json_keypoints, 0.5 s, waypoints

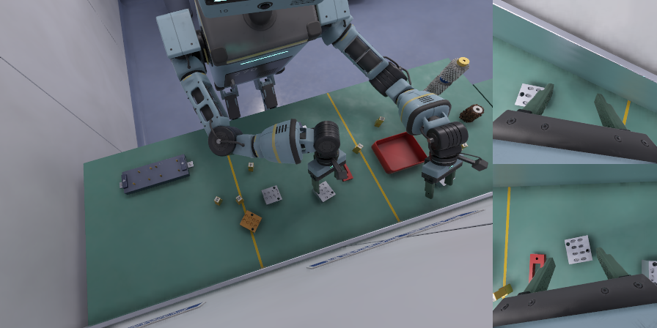R 598 84 875, 38 10 -92, 24 -97 0, 78. L 731 432 864, 58 14 -81, 23 -97 0, 78. Base. Camera 762 -215 1647, -38 7 -92, 30 95 -5
{"right": {"points": [552.3, 72.9, 985.5, 586.3, 132.0, 875.3, 609.7, 36.9, 875.0]}, "left": {"points": [661.6, 415.3, 960.2, 742.0, 383.8, 863.5, 719.6, 479.2, 863.5]}, "base": [0.0, 0.0, 0.000]}

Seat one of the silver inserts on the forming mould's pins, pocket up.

{"right": {"points": [558.7, 68.1, 958.2, 593.0, 128.1, 848.5, 617.0, 33.1, 847.8]}, "left": {"points": [620.8, 462.0, 962.7, 701.2, 430.5, 866.0, 678.8, 525.9, 866.0]}, "base": [-0.4, 0.3, 0.000]}
